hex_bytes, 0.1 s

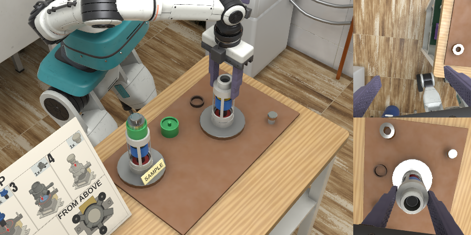R 106 1037 1017, 0 100 0, 73 0 -68, 59. L 209 948 1343, 0 100 0, -46 0 -89, 128. Base. Camera 1191, -2 75 66, 100 2 0

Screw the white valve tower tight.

8008008008008028109D3800800800800800800000800800800
